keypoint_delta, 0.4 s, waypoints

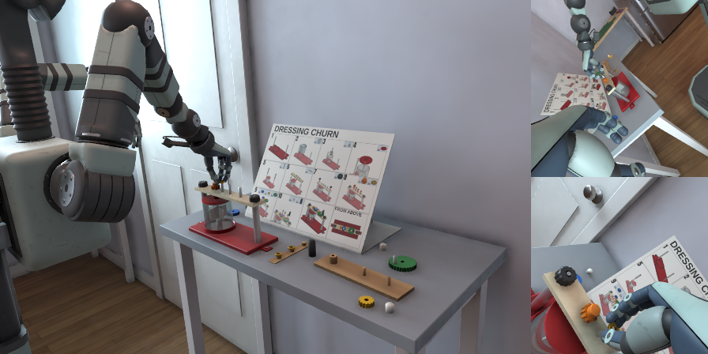R -147 308 1091, 3 100 4, 59 -5 81, 8, tips 12 29 104, 19 47 104, 5 52 105, -8 36 46. L -456 239 1341, 0 100 1, -80 0 60, 35, tips 13 -15 104, 20 -63 105, 5 -63 105, -8 -34 56. Base. Camera 469, -2 27 96, 100 7 0

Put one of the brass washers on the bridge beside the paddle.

R500503500505499507496500494t500509497i500499500m500491496r500499500 L500500500504500497497500503t500500501i500500500m500500500r500500500
